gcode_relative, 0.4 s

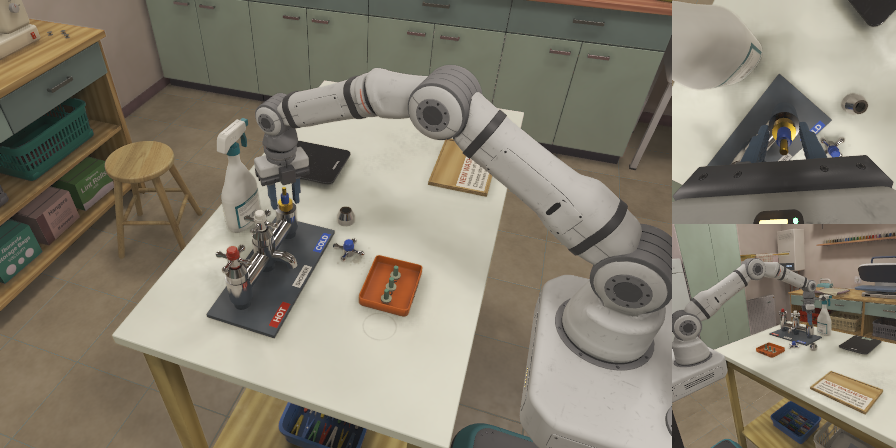R 750 -132 118, 1 0 -100, -71 -71 0, 43. Base. Camera 279 728 900, 28 -70 -66, -93 -36 -1

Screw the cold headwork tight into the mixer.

G91 G1 X0.3 Y-0.1 Z-0.1 A0.1 B0.0 C0.2 S20.6
